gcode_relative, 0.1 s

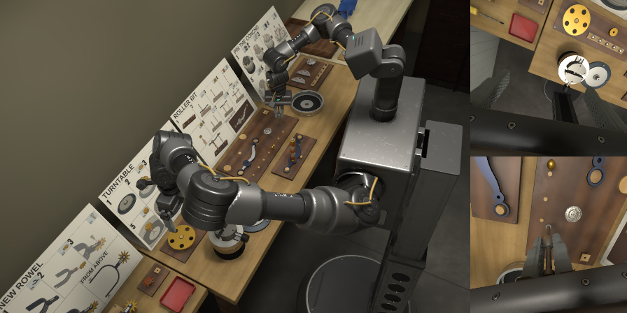R 480 -409 972, 1 -1 -100, 97 25 0, 14. L 549 315 1230, 0 0 -100, 0 -100 0, 110. Base. Camera 34 868 2261, 32 -58 -75, -93 -36 -12

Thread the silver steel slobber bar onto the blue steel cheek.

T1 G91 G1 X-20.9 Y9.4 Z-0.6 A0.0 B0.0 C3.2 S0.4
